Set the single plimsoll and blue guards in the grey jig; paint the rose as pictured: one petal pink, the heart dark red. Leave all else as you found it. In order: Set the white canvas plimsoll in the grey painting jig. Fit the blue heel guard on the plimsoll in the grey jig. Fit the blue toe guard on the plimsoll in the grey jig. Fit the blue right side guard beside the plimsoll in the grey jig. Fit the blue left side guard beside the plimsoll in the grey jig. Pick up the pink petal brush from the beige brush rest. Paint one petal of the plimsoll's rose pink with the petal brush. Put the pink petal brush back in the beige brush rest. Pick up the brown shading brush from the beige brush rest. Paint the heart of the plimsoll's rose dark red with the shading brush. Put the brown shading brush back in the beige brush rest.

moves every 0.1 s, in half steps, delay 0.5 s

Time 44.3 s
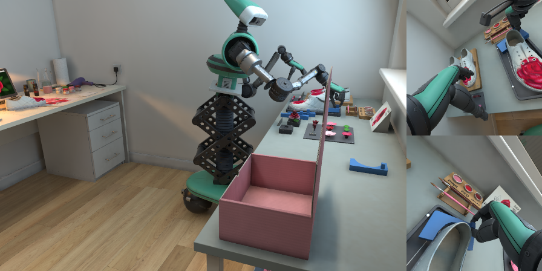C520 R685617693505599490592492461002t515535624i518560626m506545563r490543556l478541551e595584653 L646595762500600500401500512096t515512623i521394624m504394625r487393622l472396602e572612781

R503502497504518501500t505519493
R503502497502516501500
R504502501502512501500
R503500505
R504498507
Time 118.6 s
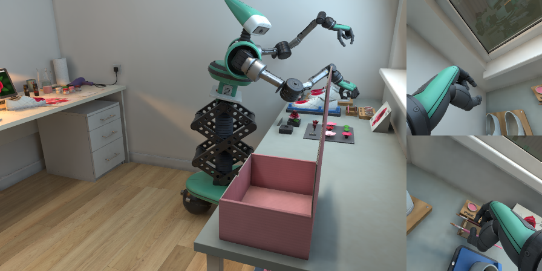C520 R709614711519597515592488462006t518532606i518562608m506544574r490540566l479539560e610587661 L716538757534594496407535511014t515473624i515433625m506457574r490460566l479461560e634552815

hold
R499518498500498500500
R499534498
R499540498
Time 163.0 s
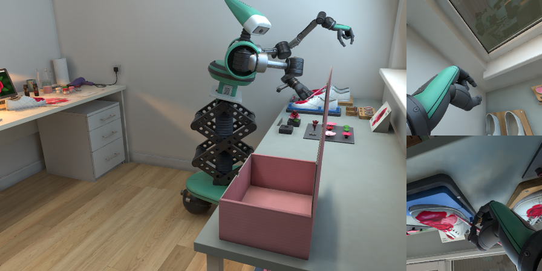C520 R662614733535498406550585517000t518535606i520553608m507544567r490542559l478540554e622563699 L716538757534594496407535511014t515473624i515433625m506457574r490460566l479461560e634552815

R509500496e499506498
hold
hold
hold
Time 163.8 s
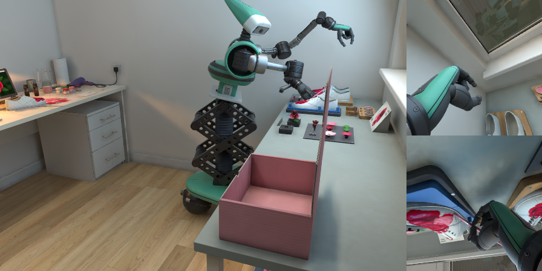C520 R665614732535498406550585517000t518535606i520553608m507544567r490542559l478540554e622567698 L716538757534594496407535511014t515473624i515433625m506457574r490460566l479461560e634552815

R464490511e503460519
R469490508t500504499e502466517
R480494505500502500500m500500499e501482511
Ri500496498r500500499l501501499
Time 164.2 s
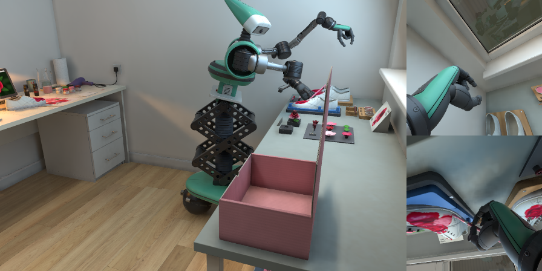C520 R664614735535498406550585517000t518535606i520553608m507544567r490542559l478540554e621568700 L716538757534594496407535511014t515473624i515433625m506457574r490460566l479461560e634552815

Rt500503499i500497498l501501500
Rr499500500
R500498500m500500501r500500501l500500501
R501496498
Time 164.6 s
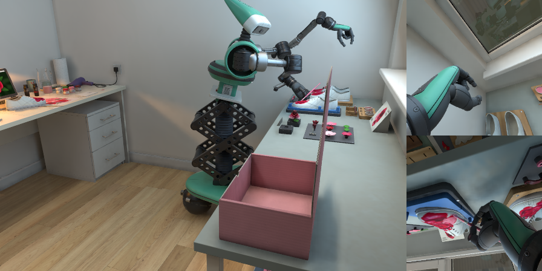C520 R657613738535498407550585517000t518535606i520553608m507544567r490542559l478540554e622560703 L716538757534594496407535511014t515473624i515433625m506457574r490460566l479461560e634552815

R503496495
R506498487
R507498481
R507498481
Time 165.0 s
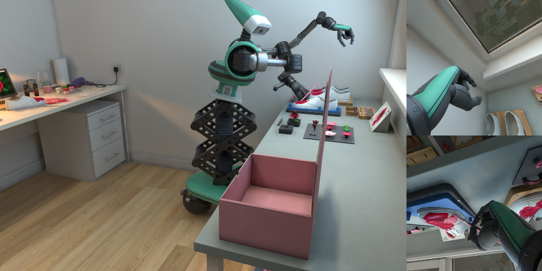C520 R657612738535498406550585516000t518535607i519553608m507544566r490542559l479541553e622560704 L716538757534594496407535511014t515473624i515433625m506457574r490460566l479461560e634552815

R506498485e502506484
R506502491e501512488
R509504498e499514496
R512504501e498514499
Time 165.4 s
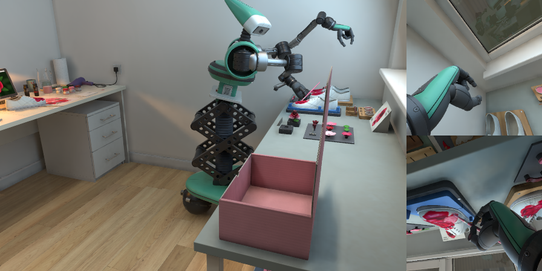C520 R658612736535498406550585516000t518535607i519553608m507544567r490542560l478541554e622559703 L716538757534594496407535511014t515473624i515433625m506457574r490460566l479461560e634552815

R513504499e499512498
R511504499e498514493
R509502498500498500500e499514496
R509500498e499510496
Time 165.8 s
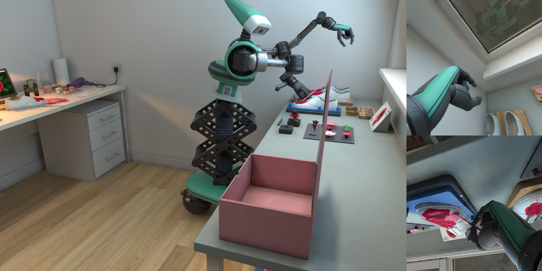C520 R659612734535498406550585516000t518535607i519553608m507544567r490542560l478541554e623560699 L716538757534594496407535511014t515473624i515433625m506457574r490460566l479461560e634552815

R509502498e499512498
R513500497e499512498
R516500496e499510496
R509500496
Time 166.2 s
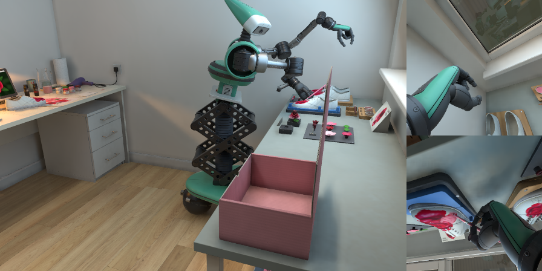C520 R662613734535498406550585516000t518535607i519553608m507544567r490542560l478541554e622563699 L716538757534594496407535511014t515473624i515433625m506457574r490460566l479461560e634552815

hold
hold
hold
R495500511
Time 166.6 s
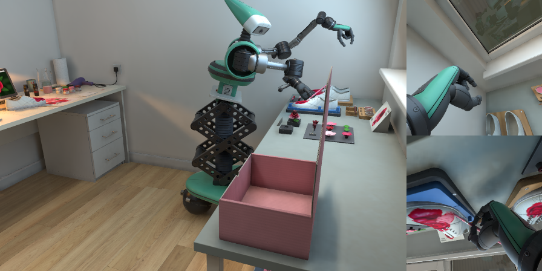C520 R664613733535498406550585517000t518535607i519553608m507544567r490542560l478541554e622566698 L716538757534594496407535511014t515473624i515433625m506457574r490460566l479461560e634552815

R490500522
R477496523e498484524
R466492518e501466521
R465490507e502462515
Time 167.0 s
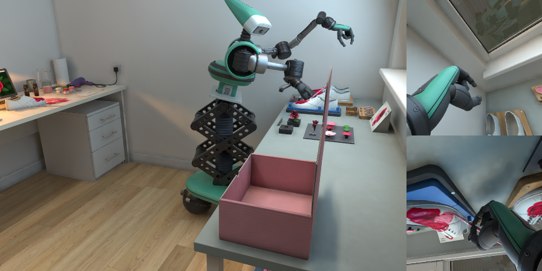C520 R665613733535498406550585517000t518535607i519553608m507544567r490542560l478541554e622566698 L716538757534594496407535511014t515473624i515433625m506457574r490460566l479461560e634552815

R471494499500502500500e502470507
R487494488
R500496484
R507498481
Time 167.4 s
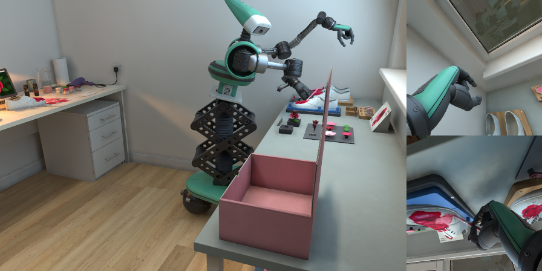C520 R662613737535497406550585517000t518535607i519553608m507544567r490542560l478541554e622565701 L716538757534594496407535511014t515473624i515433625m506457574r490460566l479461560e634552815

R506500485
R507502489e501510488
R511502497e500516494
R513502499e499516498
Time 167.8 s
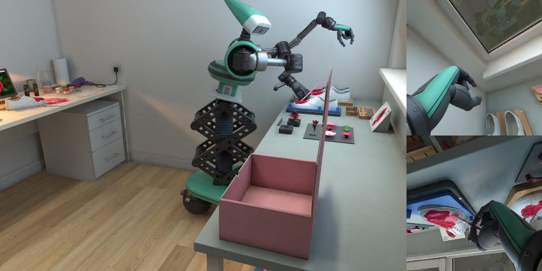C520 R657612736535497406550585516000t518535607i519553608m507544567r490542560l478541554e622559702 L716538757534594496407535511014t515473624i515433625m506457574r490460566l479461560e634552815

R512502501e499512498
R511502499e499512498
R511502499e499514496
R511500499e499512496
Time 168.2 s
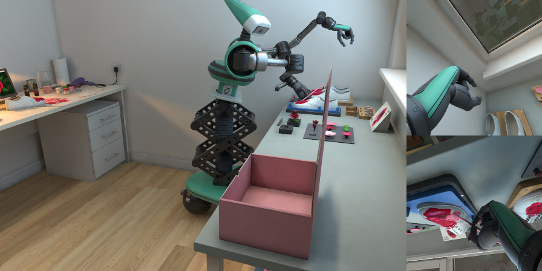C520 R659612733535497406550585516000t518535607i519553608m507544567r490542560l478541554e623559699 L716538757534594496407535511014t515473624i515433625m506457574r490460566l479461560e634552815

R509502498e499512496
R509502496e499510496
R509500496e499510496
R509500498e499510496
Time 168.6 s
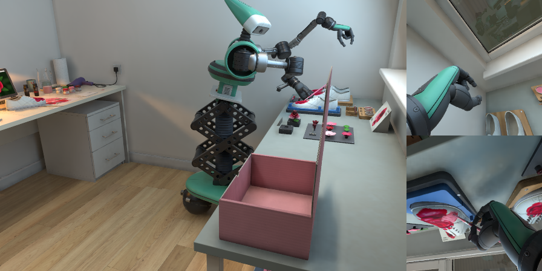C520 R662613733534497406550585516000t518535607i519553608m507544567r490542560l478541554e623562699 L716538757534594496407535511014t515473624i515433625m506457574r490460566l479461560e634552815

R507500498e499510498
R504500499
hold
hold
